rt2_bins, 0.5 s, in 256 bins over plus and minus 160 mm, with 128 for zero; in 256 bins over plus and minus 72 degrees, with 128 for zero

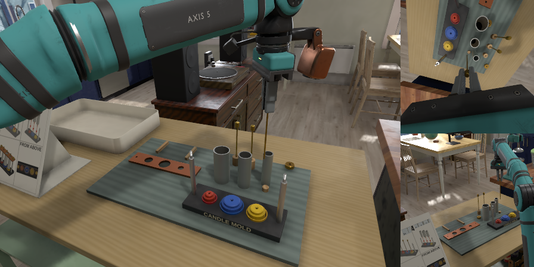R 662 -450 269, 0 -1 -100, 89 45 0, 10. Camera 120 -495 489, 82 32 -48, 34 -94 -5

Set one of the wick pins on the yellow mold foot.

0 77 128 91 129 129 127 254
